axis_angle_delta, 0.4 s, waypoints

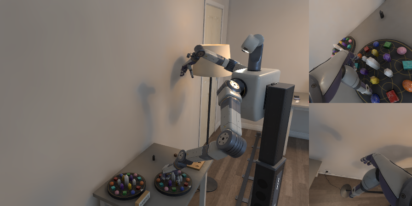R 605 -54 572, 0 0 -100, 100 0 0, 96, tips 15 -12 123, 21 106 124, 4 106 125, -13 107 122, -28 104 102. L 259 483 51, 0 1 -100, -94 -33 0, 71, tips 15 12 123, 16 -105 124, 6 -43 74, -10 -40 66, -22 -39 59. Camera -528 1269 886, 72 -62 -30, -66 -75 -2

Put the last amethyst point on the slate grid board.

right position: 0.0 0.0 0.0; rotation: 0.05 -0.09 -0.99 0.1
left position: -0.4 -0.7 9.3; rotation: -0.23 -0.50 -0.84 0.1; gripper: 7.2; thumb: 0.0 0.0 0.0; index: 0.0 0.0 0.0; middle: 0.0 0.0 0.0; ring: 0.0 0.0 -0.1; little: 0.1 0.0 -0.1
